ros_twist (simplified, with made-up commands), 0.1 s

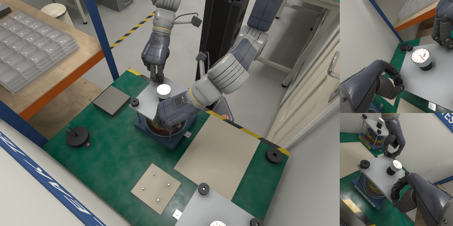R 370 -10 162, 6 2 -100, 97 23 6, 18, tips 7 30 123, 25 60 125, 7 65 125, -10 40 57, -21 40 52. L 510 125 161, 5 -5 -100, -68 73 -7, 18, tips 21 -30 124, 24 -64 125, 6 -62 125, -10 -40 59, -21 -40 54. Base. Camera 761 304 691, -44 -32 -84, -56 83 -2

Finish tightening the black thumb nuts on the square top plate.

right_twist: {linear: {x: 0.004, y: -0.001, z: 0.005}, angular: {x: -0.02, y: -0.03, z: -1.90}}
right_gripper: {position: 0.002}
right_thumb: {thumb_x: 0.016, thumb_y: 0.032, thumb_z: -0.017}
right_index: {index_x: -0.004, index_y: -0.015, index_z: -0.006}
right_middle: {middle_x: -0.001, middle_y: -0.016, middle_z: -0.008}
right_ring: {ring_x: -0.004, ring_y: 0.008, ring_z: -0.010}
right_little: {little_x: 0.000, little_y: 0.000, little_z: 0.000}
left_twist: {linear: {x: 0.002, y: -0.002, z: -0.005}, angular: {x: -0.03, y: -0.03, z: -1.93}}
left_gripper: {position: 0.002}
left_thumb: {thumb_x: -0.014, thumb_y: 0.004, thumb_z: -0.001}
left_index: {index_x: -0.007, index_y: 0.011, index_z: -0.006}
left_middle: {middle_x: 0.000, middle_y: 0.000, middle_z: 0.000}
left_ring: {ring_x: 0.000, ring_y: 0.000, ring_z: 0.000}
left_little: {little_x: -0.004, little_y: -0.008, little_z: -0.011}
cmd_vel: {linear: {x: 0.000, y: 0.000}, angular: {z: 0.00}}
